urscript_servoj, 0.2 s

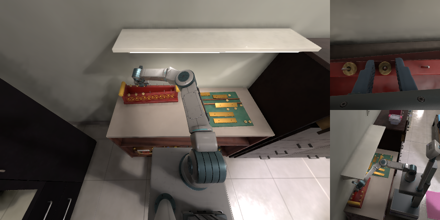R joints -2 78 66 69 80 -61 74, 723 342 108, 51 3 -86, 6 -100 0, 32. Torso joints 535. Base. Camera -5 151 775, 57 0 -82, 1 -100 0
servoj([-0.0272, 1.3553, 1.1489, 1.2050, 1.4021, -1.0638, 1.2895])
rq_move(182)
set_torso([0.535])
set_base([0.000, 0.000, 0.0000])

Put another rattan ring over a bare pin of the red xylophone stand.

servoj([-0.0135, 1.3169, 1.1677, 1.2186, 1.4335, -1.0858, 1.2700])
